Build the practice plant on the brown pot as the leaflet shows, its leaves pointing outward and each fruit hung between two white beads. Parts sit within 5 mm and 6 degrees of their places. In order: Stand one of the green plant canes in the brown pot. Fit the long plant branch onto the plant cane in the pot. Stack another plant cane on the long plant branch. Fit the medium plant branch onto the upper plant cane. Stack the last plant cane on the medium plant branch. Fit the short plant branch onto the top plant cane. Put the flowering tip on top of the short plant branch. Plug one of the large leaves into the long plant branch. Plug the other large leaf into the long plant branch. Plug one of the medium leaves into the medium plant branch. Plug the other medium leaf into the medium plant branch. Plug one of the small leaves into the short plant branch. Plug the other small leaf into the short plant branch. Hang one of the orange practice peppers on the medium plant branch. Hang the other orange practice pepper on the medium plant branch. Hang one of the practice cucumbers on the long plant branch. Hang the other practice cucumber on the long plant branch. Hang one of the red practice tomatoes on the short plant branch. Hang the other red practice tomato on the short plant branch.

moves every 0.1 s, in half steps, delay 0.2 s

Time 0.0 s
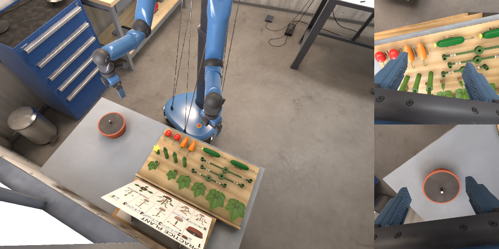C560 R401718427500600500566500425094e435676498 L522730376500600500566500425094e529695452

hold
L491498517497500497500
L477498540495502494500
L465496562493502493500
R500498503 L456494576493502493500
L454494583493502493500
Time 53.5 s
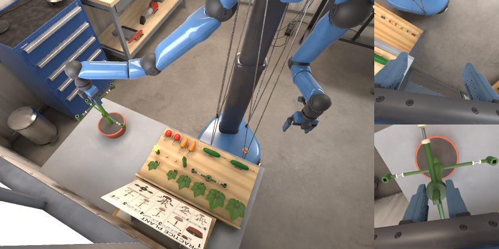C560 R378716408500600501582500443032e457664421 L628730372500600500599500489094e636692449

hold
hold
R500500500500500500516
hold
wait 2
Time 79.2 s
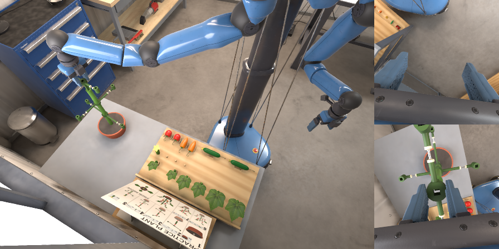C560 R378676408489599509557499582032e462638407 L659730375500600500600500510094e651692451

R501512501
R501516501
R500522500
R500524500
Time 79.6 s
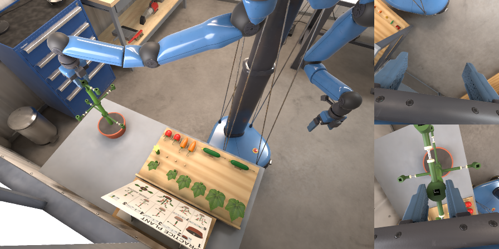C560 R378679408489599508557499582032e462639408 L659730375500600500600500510094e651692451

R500524500
R500524500
R500524500
R500518500
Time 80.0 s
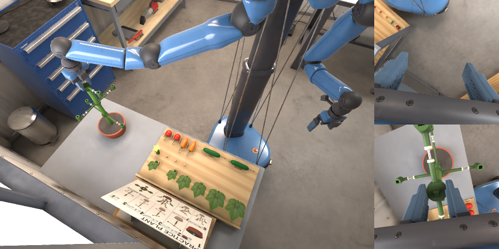C560 R378685408489599508557499582032e463641408 L659730375500600500600500510094e651692452

R500510500
hold
hold
hold
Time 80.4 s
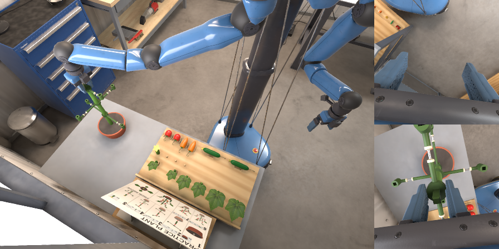C560 R378688408489599508557499582032e463641408 L659730375500600500600500510094e651692451

hold
hold
R503498500
hold
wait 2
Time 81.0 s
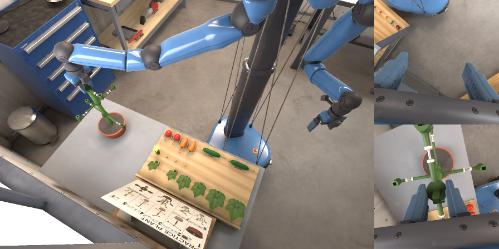C560 R378688408489599508557499582032e463642408 L659730375500600500600500510094e651692451

R500498500500500500516
hold
R500500500
hold
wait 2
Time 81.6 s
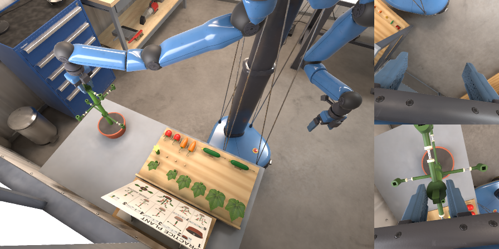C560 R378688408489599508557499582048e463642408 L659730375500600500600500510094e651692451

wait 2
R501490499
R501478499
R504464499
R507454493501502501500
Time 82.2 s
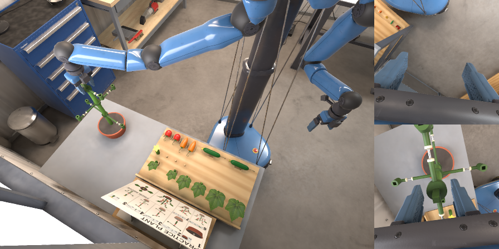C560 R378686407489599508557499582048e463641407 L659730375500600500600500510094e651692451

R515450469511506503500
R525452444522512506500
R531474425524514508500
R534500414522512506489
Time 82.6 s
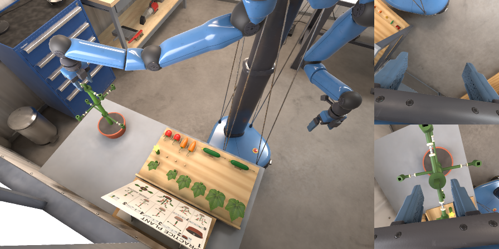C560 R381676403487598514560496580048e465643401 L659730375500600500600500510094e651692452

R540526417521510505500
R545538425518508505500
R552552438515506505500
R557562453513506505500
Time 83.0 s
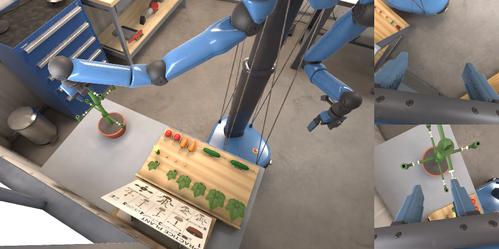C560 R389678385484594531567487573037e471650388 L659730374500600500600500510094e651692451

R561570465511504503500
R560574474511504503500
R560578480510504502500
R559580487507502502500
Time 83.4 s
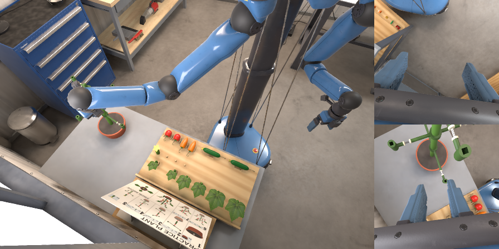C560 R401692375482589541570482569037e483664383 L659730375500600500600500510094e651692451

R558582492506502503500
R557584496504500502500
R555582501503500500500
R551580502
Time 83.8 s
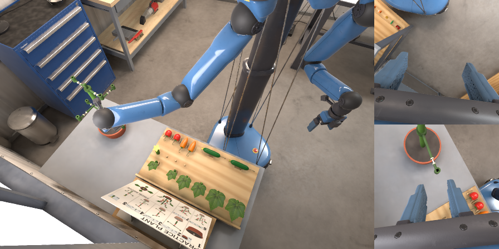C560 R414710372481587546572480566037e496675384 L659730375500600500600500510094e651692451

R541568503499498501500
R532554503497498500500
R518530502
hold
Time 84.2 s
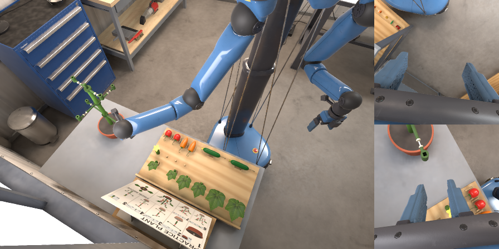C560 R424727373480586546572480567037e505682387 L659730375500600500600500510094e651692451

hold
hold
hold
hold
R501508501e500510500 L500508500e500510500
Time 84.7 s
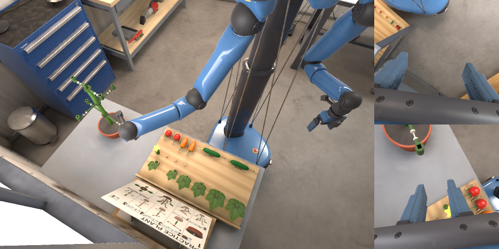C560 R426729373481587546572480567037e505683388 L659730375500600500600500510094e651692451

R501524501e500526500 L500524500e500524500
R500540500e500538500 L500540500e500536500
R499548499e500542500 L500550500e500540503
R500548500e500542500 L500548500e500540503
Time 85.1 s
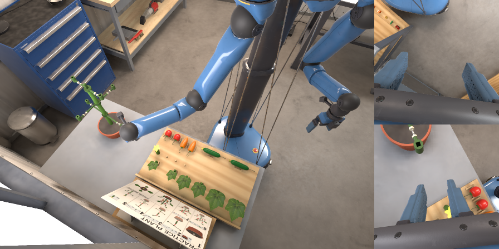C560 R426734373481587546572480567037e506688388 L659735375500600500600500510094e651697452

R500542500e500540500 L500542500e500540500
R500540500e500540500 L500538500e500540500
R500538500e500540500 L501538501e500540500
R501532501e500540500 L501532501e499540499
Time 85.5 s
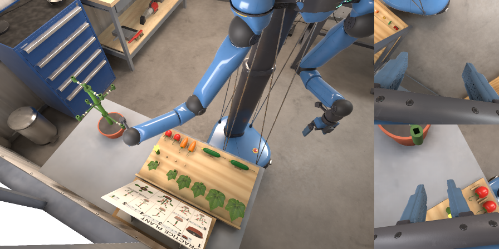C560 R426744373481587546572480567037e505697388 L659745375500600500600500510094e651706452

R500518500e500532500 L500518500e500534497
hold
hold
hold
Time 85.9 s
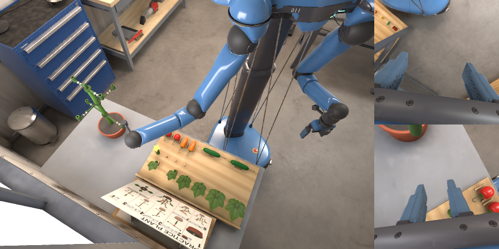C560 R426749373481587546572480567037e505703388 L659750375500600500600500510094e651712451

R501500501
hold
R513506493501498504500
R535514484505496512500
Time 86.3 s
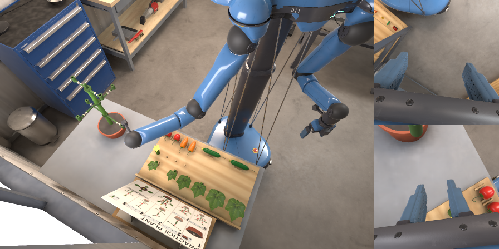C560 R426749373481587546572480567037e505703388 L659750375500600500600500510094e651712451

R555522474509494516500
R566524468511492520500
R572528466512490522500
R572532466512490522500
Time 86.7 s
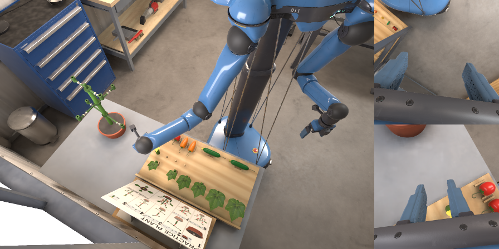C560 R437753368469581550571485569037e517708389 L659750375500600500600500510094e651712451

R570536470512492522500
R568540473512492522500
R555550479509492522500
R537560490506494524500
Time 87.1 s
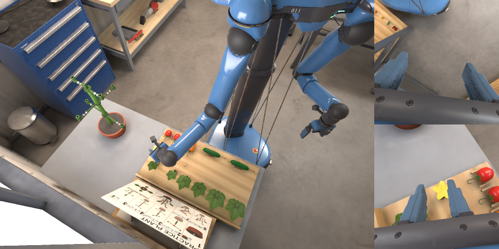C560 R452761361452570554568490573037e530713391 L659750375500600500600500510094e651712451

R517558501503496521500
R497546506502498517500
R490530507500500511500
hold
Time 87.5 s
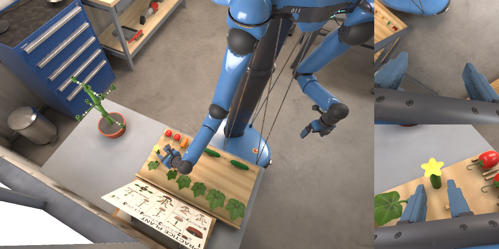C560 R457773360440559555566498575037e533713392 L659750375500600500600500510094e651712451

hold
R501500501500500500500
hold
hold
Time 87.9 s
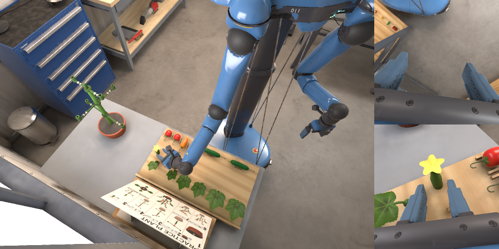C560 R456774360439558554566500575037e533713392 L659750375500600500600500510094e651712451

R493504507
R484514515501500501500
R477522522
R472524523
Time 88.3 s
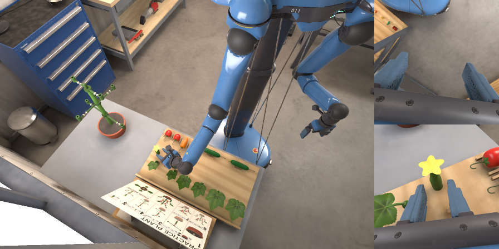C560 R454776362439557555567500575037e532713391 L659750375500600500600500510094e651712451

R475520520
R485514514
R493508507
R497502503
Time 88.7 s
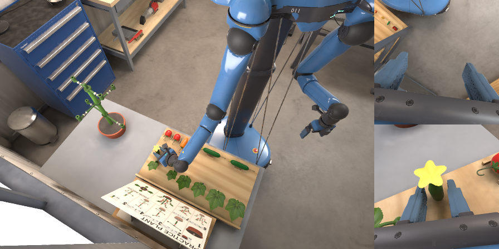C560 R449780366439557555567500575037e530712391 L659750375500600500600500510094e651712451

hold
R500500500500500500463
hold
hold
hold
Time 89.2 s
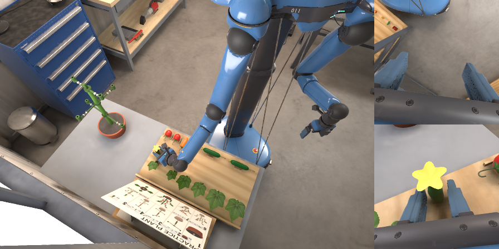C560 R449781367439557555566500575037e530712391 L659750375500600500600500510094e651712451

hold
hold
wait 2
R500490500
R500480500
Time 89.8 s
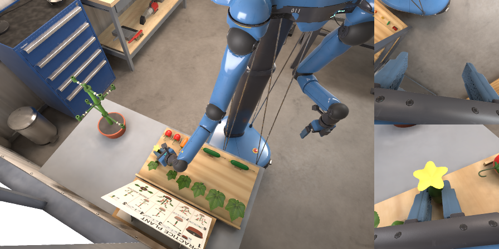C560 R449781367439557555566500575022e530712391 L659750375500600500600500510094e651712451

R501466501
R499454501
R487432504499500501500
R473414506497502503500
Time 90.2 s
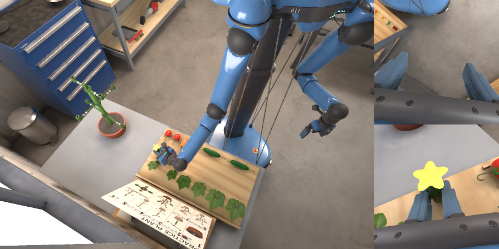C560 R449775367439557555566500575022e532713394 L659750375500600500600500510094e651712451

R464406511
R457404513500502503500
R454406512
R453406511
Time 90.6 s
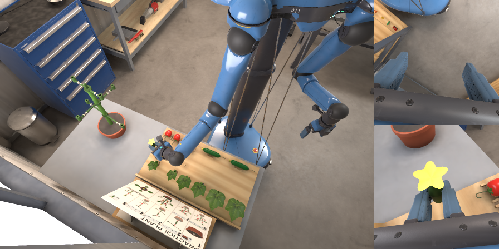C560 R443756368438557554567502574022e531714396 L659750375500600500600500510094e651712451

R451406512
R449408512499500501500
R450410514
R449408512501500501500
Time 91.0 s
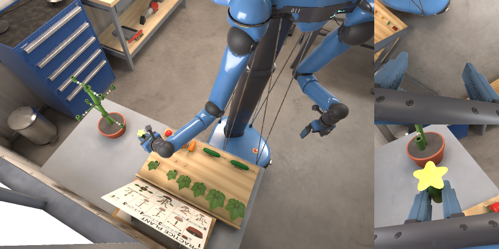C560 R432736371438557554567503574022e525712393 L659750375500600500600500510094e651712451

R447408514
R447410514
R447410514
R447412516501500501500
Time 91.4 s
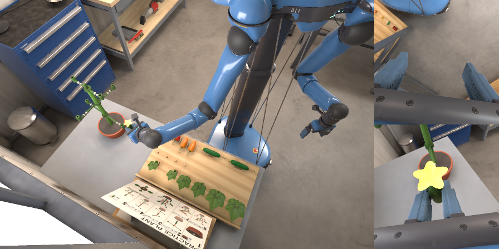C560 R421716374438557554567503574022e515708388 L659750375500600500600500510094e651712451

R446412518
R446412518
R444414522503500500500
R442418529
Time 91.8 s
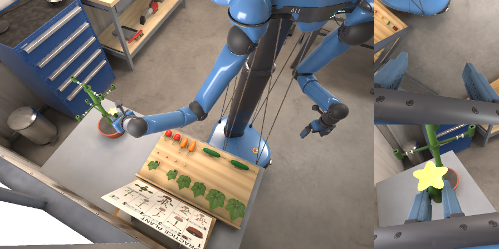C560 R409696378438556554567503574022e502700384 L659750375500600500600500510094e651712451

R441422536501502499500
R439430546501504499500
R440442559500506500500
R441456571500508500500
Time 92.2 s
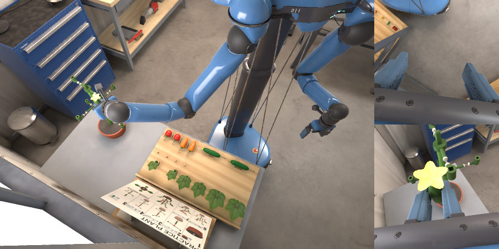C560 R396678385439556556568501573022e488689383 L659750375500600500600500510094e651712451

R443470577501512499500
R446482577500512497500
R457492565499510499500
R471498548500508500500
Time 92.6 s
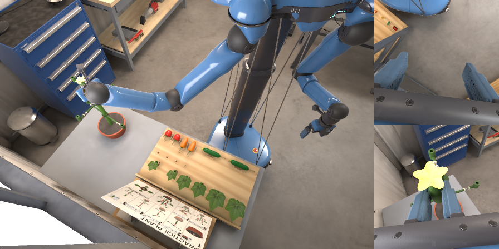C560 R383670400444556561574499568022e477679389 L659750375500600500600500510094e651712451

R485504525
R496510507
hold
hold
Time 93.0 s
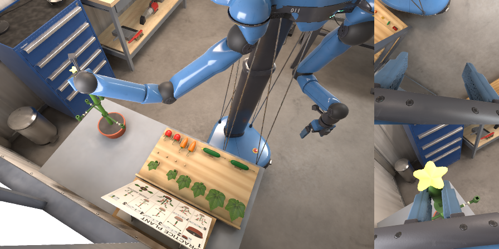C560 R377670409448557563577499564022e474677392 L659750375500600500600500510094e651712451

hold
R501500501
hold
R501506499497500500500
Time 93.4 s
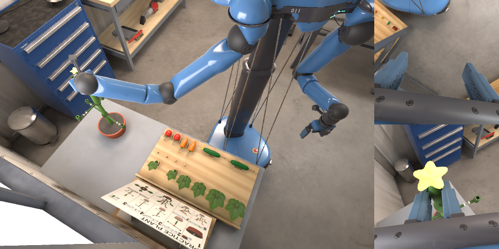C560 R377671409448557563577499564022e475677392 L659750375500600500600500510094e651712451

R501512499
R501512499
R500512500
R500512500
